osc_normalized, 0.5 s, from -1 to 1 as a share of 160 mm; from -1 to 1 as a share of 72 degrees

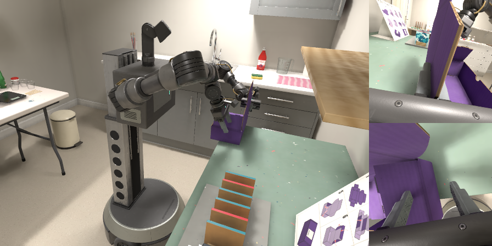R 494 -36 971, 37 27 -89, 1 -96 -29, 65. L 562 203 979, 1 -100 4, -100 -1 -1, 3. Base. Camera 651 -1079 1491, -30 84 -45, 93 36 5

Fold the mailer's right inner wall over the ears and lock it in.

[0.081, 0.279, -0.215, -0.212, -0.049, -0.009, -0.16, 0.000, 0.000, 0.000, 0.000, 0.000, 0.000, 1.00, 0.000, 0.000, 0.000]
